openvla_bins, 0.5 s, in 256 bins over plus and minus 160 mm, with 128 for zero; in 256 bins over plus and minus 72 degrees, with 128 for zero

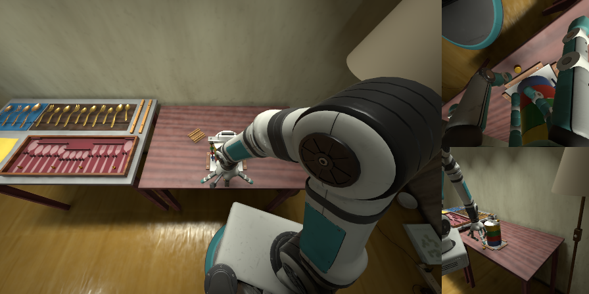R 27 134 784, 0 45 89, 2 -89 45, 32, tips 0 -24 146, 111 -36 131, 14 20 146, -14 20 146, -113 -36 129. Base. Camera 847, 0 -54 -84

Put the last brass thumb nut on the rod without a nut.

129 146 176 128 128 128 51 128 128 128 128 128 128 128 128 128 128 128 128 128 128 128 128 128 128
